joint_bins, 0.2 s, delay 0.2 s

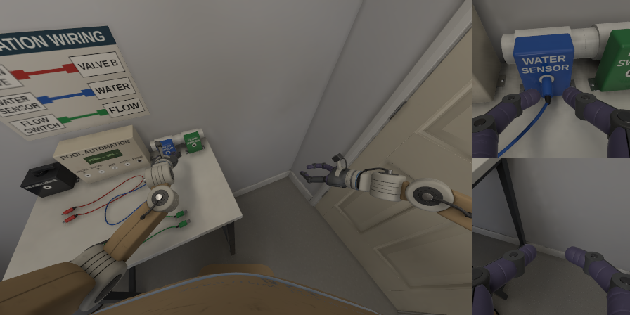R joints 26 65 -49 106 -21 -6 151, 465 -280 92, 64 53 -56, 64 -77 0, 28, tips 0 -23 146, 0 22 146. L joints 17 9 -33 93 52 -49 91, 552 295 86, 81 30 -50, 35 -94 0, 22, tips 0 20 146, 0 -19 146. Torso joints 585. Base. Head 0 49. Camera 95 -2 592, 66 0 -75, 0 -100 0

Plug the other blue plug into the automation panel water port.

128 127 128 127 129 129 127 57 128 128 128 128 128 128 111 144 147 146 65 132 161 34 128 128 128 128 128 128 129 128 128 128 128 128
